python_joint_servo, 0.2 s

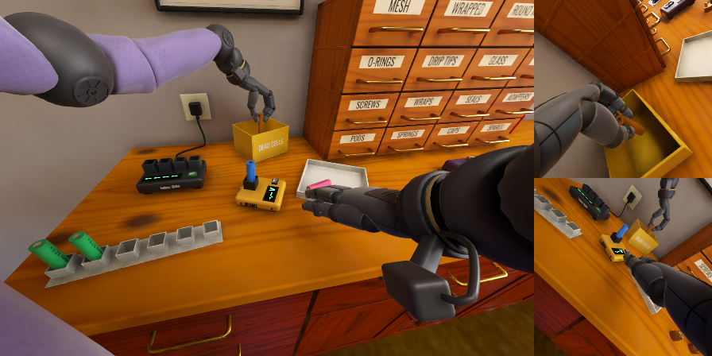R joints 80 20 -105 109 -144 51 -118, 404 37 66, 3 3 -100, 66 75 5, 26, tips 52 88 64, 26 130 85, 7 130 85. L joints 63 27 -27 46 54 -67 -29, 669 352 121, 0 0 -100, -91 43 0, 8, tips 16 -26 105, 26 -50 106, 7 -50 106. Torso joints 441. Camera 219 47 286, 69 43 -58, 53 -85 0
right.servo_j([1.388, 0.341, -1.838, 1.903, -2.517, 0.897, -2.067])
right.gripper.move(0.026)
right.move_thumb(0.052, 0.088, 0.064)
right.move_index(0.026, 0.130, 0.085)
right.move_middle(0.007, 0.130, 0.085)
left.servo_j([1.091, 0.467, -0.465, 0.802, 0.939, -1.164, -0.503])
left.gripper.move(0.008)
left.move_thumb(0.016, -0.026, 0.105)
left.move_index(0.026, -0.050, 0.106)
left.move_middle(0.007, -0.050, 0.106)
torso.move(0.441)

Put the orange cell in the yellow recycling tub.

right.gripper.move(0.025)
right.move_thumb(0.051, 0.088, 0.064)
right.move_index(0.026, 0.130, 0.084)
right.move_middle(0.007, 0.130, 0.084)
left.servo_j([1.059, 0.436, -0.458, 0.716, 0.943, -1.075, -0.569])
left.gripper.move(0.000)
left.move_thumb(0.017, -0.042, 0.100)
left.move_index(0.026, -0.040, 0.101)
left.move_middle(0.007, -0.045, 0.104)
